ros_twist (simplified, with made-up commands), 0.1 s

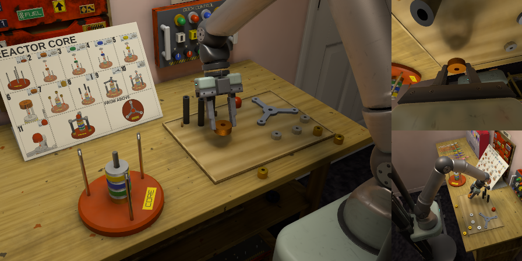R 436 119 941, -45 11 -88, -24 -97 0, 44. Base. Camera -211 582 1479, 70 -42 -58, -51 -86 1

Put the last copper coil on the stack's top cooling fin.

twist: {linear: {x: -0.032, y: 0.183, z: 0.152}, angular: {x: 0.00, y: 0.00, z: 0.00}}
gripper: {position: 0.032}
cmd_vel: {linear: {x: 0.000, y: 0.000}, angular: {z: 0.00}}
